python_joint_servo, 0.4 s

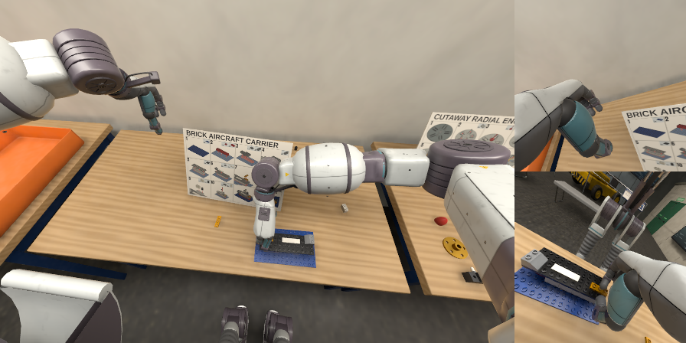R joints 84 28 -104 112 -80 77 84, 352 2 63, 0 0 -100, -100 6 0, 6, tips 24 39 133, 26 77 137, 9 54 92. L joints 121 79 -108 129 55 -75 76, 589 386 349, 0 0 -100, -93 -36 0, 69, tips 21 -13 153, 30 -103 155, 6 -102 154. Torso joints 529. Base. Camera 150 8 734, 58 7 -81, 12 -99 0
right.servo_j([1.461, 0.491, -1.820, 1.963, -1.395, 1.339, 1.472])
right.gripper.move(0.006)
right.move_thumb(0.024, 0.039, 0.133)
right.move_index(0.026, 0.077, 0.137)
right.move_middle(0.009, 0.054, 0.092)
left.servo_j([2.112, 1.380, -1.887, 2.249, 0.952, -1.309, 1.331])
left.gripper.move(0.069)
left.move_thumb(0.021, -0.013, 0.153)
left.move_index(0.030, -0.103, 0.155)
left.move_middle(0.006, -0.102, 0.154)
torso.move(0.529)
base.move(0.000, 0.000, 0.000)

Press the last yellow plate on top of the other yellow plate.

right.servo_j([1.466, 0.494, -1.818, 1.973, -1.397, 1.338, 1.478])
right.gripper.move(0.007)
right.move_thumb(0.024, 0.038, 0.133)
right.move_index(0.026, 0.078, 0.136)
right.move_middle(0.009, 0.054, 0.093)
left.gripper.move(0.068)
left.move_thumb(0.021, -0.014, 0.153)
